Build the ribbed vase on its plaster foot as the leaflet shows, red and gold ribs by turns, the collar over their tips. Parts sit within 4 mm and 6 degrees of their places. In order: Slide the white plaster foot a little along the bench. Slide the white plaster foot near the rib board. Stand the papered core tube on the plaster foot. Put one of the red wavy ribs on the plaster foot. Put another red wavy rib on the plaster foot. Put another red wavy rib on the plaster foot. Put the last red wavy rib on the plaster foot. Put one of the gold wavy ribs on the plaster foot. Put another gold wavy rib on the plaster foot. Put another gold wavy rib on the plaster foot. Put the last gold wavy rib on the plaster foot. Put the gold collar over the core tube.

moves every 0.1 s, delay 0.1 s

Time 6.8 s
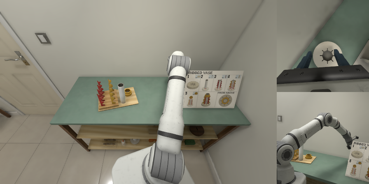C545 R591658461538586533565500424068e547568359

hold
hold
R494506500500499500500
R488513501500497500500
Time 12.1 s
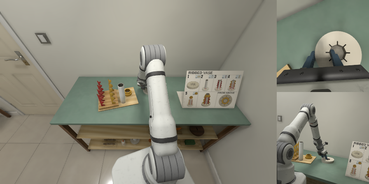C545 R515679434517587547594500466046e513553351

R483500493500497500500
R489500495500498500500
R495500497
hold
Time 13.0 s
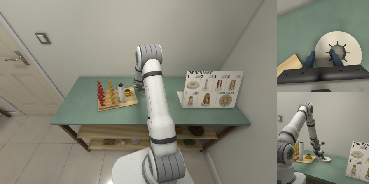C545 R509679432515587547595500469056e511552349

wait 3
R500500500
hold
hold
R499492497
R498483494
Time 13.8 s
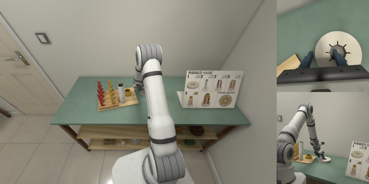C545 R509678431515587547595500469062e511551349

R497471489
R495461487
R493451485501498500500
R490444484502496500500
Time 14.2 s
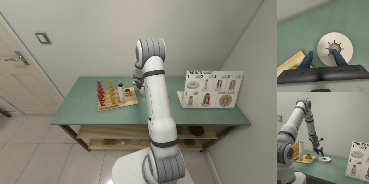C545 R507663427515586548596500470062e511540338

R489439483502495500500
R487437483502495501500
R485437482502495501500
R483440481503494500500
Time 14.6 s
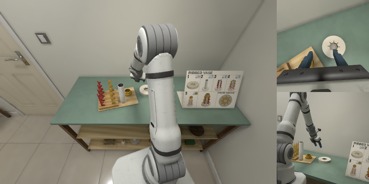C545 R502637420510585552597502477062e513527319

R478451474504491500500
R472464468506489500500
R468480463507488500500
R466492462508488500500
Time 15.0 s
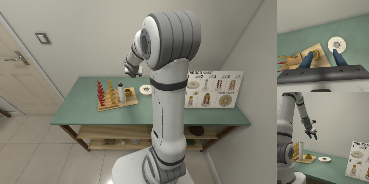C545 R491621408502580560600503492062e515519300

R470501465507489500500
R474506470506491500500
R478509475505492500500
R479510478505493499500
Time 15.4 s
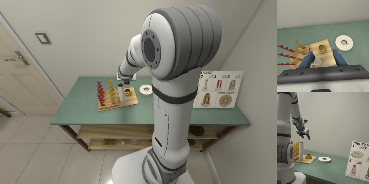C545 R479622394494574567600502506062e515517292

R480511478506493499500
R481513479506493500500
R485511483504495500500
R490508489502497500500
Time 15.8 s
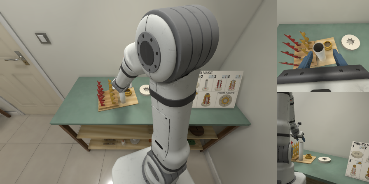C545 R472627386489569572599500515062e513517291

R495504495
hold
hold
hold
R498503505
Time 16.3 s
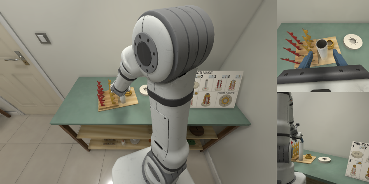C545 R471628384488568572599500516062e512517291

R497508510501499500500
R495514517
R494516520
R495517521
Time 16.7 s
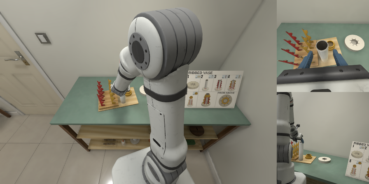C545 R469632389487568572599500517062e508519299

R496517520
R497517519
R497516518
R497513514
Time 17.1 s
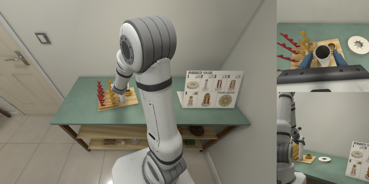C545 R468640398487568572599500517062e503524309

R498508509
R499504504
hold
hold
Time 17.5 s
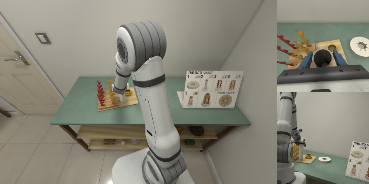C545 R467643401487568572599500517062e501526312

hold
R500500500500500500496
hold
hold
R500499500500500500496
